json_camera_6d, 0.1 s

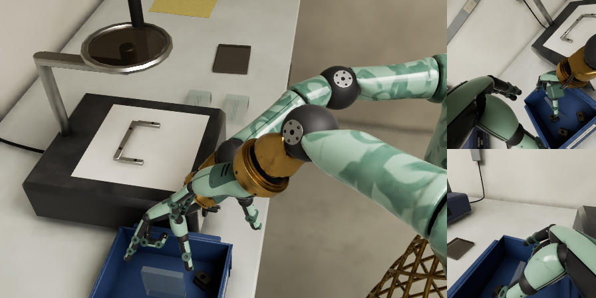R -103 175 692, -12 99 0, -98 -12 14, 61, tips 13 -11 103, 13 89 104, 5 36 63. L -8 89 570, 1 71 70, 98 13 -14, 81, tips 13 10 103, 18 -89 104, 3 -89 105. Camera 723, -1 -71 -70
{"right": {"position": [-0.103, 0.175, 0.692], "rotation": [-0.141, -0.019, -0.990, -0.983, -0.120, 0.142], "gripper": 0.061, "thumb": [0.013, -0.011, 0.103], "index": [0.013, 0.089, 0.104], "middle": [0.005, 0.036, 0.063]}, "left": {"position": [-0.008, 0.089, 0.570], "rotation": [0.192, -0.688, 0.700, 0.981, 0.128, -0.144], "gripper": 0.081, "thumb": [0.013, 0.010, 0.103], "index": [0.018, -0.089, 0.104], "middle": [0.003, -0.089, 0.105]}}

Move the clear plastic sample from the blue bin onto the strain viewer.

{"right": {"position": [-0.103, 0.175, 0.692], "rotation": [-0.142, -0.021, -0.990, -0.982, -0.120, 0.144], "gripper": 0.061, "thumb": [0.013, -0.010, 0.103], "index": [0.013, 0.089, 0.104], "middle": [0.005, 0.036, 0.063]}, "left": {"position": [-0.008, 0.089, 0.570], "rotation": [0.192, -0.687, 0.700, 0.981, 0.128, -0.144], "gripper": 0.081, "thumb": [0.013, 0.010, 0.103], "index": [0.018, -0.089, 0.104], "middle": [0.003, -0.089, 0.105]}}
